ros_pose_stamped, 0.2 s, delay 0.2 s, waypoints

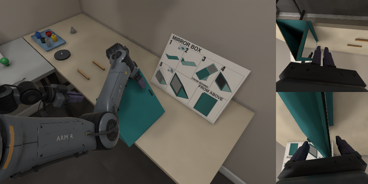R 539 68 146, 38 -11 -92, -20 96 -19, 90. L 267 127 150, 75 1 -66, -3 100 -1, 13. Base. Camera 216 -435 776, 36 54 -76, 83 -55 0
right_pose: {position: {x: 0.5388, y: 0.0680, z: 0.1461}, orientation: {x: -0.119, y: 0.973, z: -0.076, w: 0.184}}
right_gripper: {position: 0.0899}
left_pose: {position: {x: 0.2670, y: 0.1268, z: 0.1499}, orientation: {x: -0.014, y: 0.910, z: 0.001, w: 0.413}}
left_gripper: {position: 0.0130}
base: {forward: 0.0000, left: 0.0000, turn_left: 0.000}

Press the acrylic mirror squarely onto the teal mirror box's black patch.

right_pose: {position: {x: 0.5082, y: 0.0762, z: 0.2061}, orientation: {x: -0.119, y: 0.973, z: -0.078, w: 0.183}}
left_pose: {position: {x: 0.2664, y: 0.1275, z: 0.1495}, orientation: {x: -0.014, y: 0.910, z: 0.001, w: 0.413}}
base: {forward: 0.0001, left: 0.0005, turn_left: 0.000}
